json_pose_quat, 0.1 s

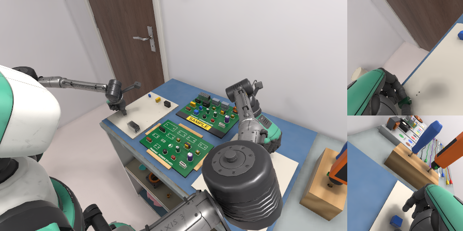R 670 -269 60, 0 0 -100, 0 -100 0, 21, tips 15 21 124, 15 71 125, 7 44 74, -10 40 66, -21 39 59. L 500 344 19, 0 0 -100, -28 -96 0, 0, tips 17 -34 107, 19 -55 109, 6 -44 75, -10 -40 66, -22 -39 60. Base. Camera 219 -349 551, 51 57 -64, 69 -72 -10
{"right": {"position": [0.670, -0.269, 0.060], "rotation": [0.001, 1.000, 0.001, 0.001], "gripper": 0.021, "thumb": [0.015, 0.021, 0.124], "index": [0.015, 0.071, 0.125], "middle": [0.007, 0.044, 0.074], "ring": [-0.010, 0.040, 0.066], "little": [-0.021, 0.039, 0.059]}, "left": {"position": [0.500, 0.344, 0.019], "rotation": [0.000, 0.990, -0.144, 0.002], "gripper": 0.000, "thumb": [0.017, -0.034, 0.107], "index": [0.019, -0.055, 0.109], "middle": [0.006, -0.044, 0.075], "ring": [-0.010, -0.040, 0.066], "little": [-0.022, -0.039, 0.060]}, "base": [0.000, 0.000, 0.000]}

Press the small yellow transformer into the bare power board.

{"right": {"position": [0.671, -0.269, 0.060], "thumb": [0.015, 0.022, 0.124], "ring": [-0.010, 0.040, 0.065]}, "left": {"position": [0.500, 0.343, 0.017], "rotation": [0.001, 0.989, -0.145, 0.001], "thumb": [0.017, -0.033, 0.106], "index": [0.019, -0.054, 0.108], "middle": [0.006, -0.044, 0.074], "little": [-0.021, -0.039, 0.060]}}
